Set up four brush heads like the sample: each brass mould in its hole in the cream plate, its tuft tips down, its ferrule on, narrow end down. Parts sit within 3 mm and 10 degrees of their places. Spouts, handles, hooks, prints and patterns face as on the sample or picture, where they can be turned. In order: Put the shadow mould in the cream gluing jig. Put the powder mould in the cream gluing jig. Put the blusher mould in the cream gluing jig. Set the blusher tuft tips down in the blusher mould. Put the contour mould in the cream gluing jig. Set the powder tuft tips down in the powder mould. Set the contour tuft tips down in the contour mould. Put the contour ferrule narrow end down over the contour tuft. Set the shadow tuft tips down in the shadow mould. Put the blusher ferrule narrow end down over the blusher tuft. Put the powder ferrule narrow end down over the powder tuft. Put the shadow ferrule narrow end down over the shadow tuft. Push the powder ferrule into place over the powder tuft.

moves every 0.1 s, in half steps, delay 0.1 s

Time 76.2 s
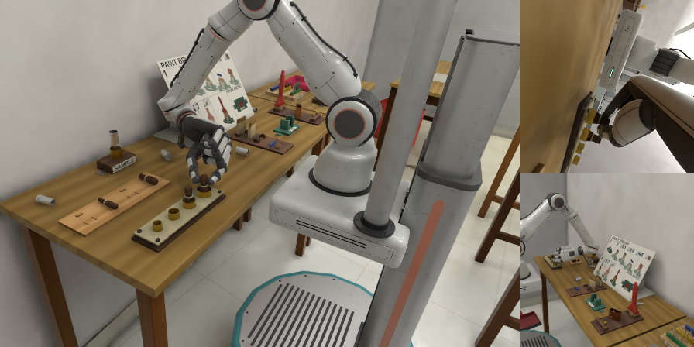C529 R472618445496533406600498495007t522546676i523583678m510564589r485561579l469560572e501513480

R495482512503492503500t500498500i500503500
R488478522506486505500t500491500i499511500m500497504r500498505l501498504
R482478532512478508500t500489500i499513500m500499505l500498504
R474482538516472509500t500492500m499499511r500497509l501497508
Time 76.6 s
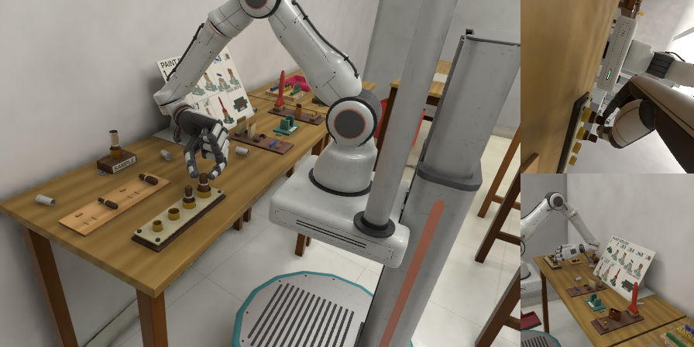C529 R471615448501536407600500501012t522542676i523588678m510563590r485561580l469559573e501512479

R468484538518468510500m499501507r500499506l500499505
R462488536518468510500m499500504r500500505l500500504
R456490530519468512500m500500503r500500503l501500502
R450492519519468512500m500500503r500500503l501500502
